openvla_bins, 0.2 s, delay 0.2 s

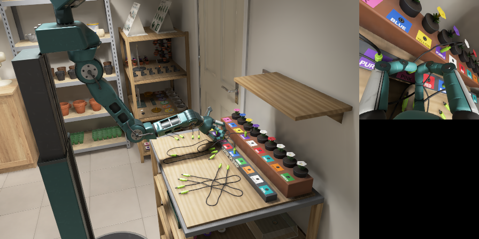R 232 76 1513, 86 43 27, 19 23 -95, 2, tips 0 -15 139, 4 2 137, -7 4 138. Base. Camera 808, -5 -90 -43

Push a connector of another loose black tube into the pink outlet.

127 135 131 128 128 128 30 128 132 124 124 126 122 132 126 122 128 128 128
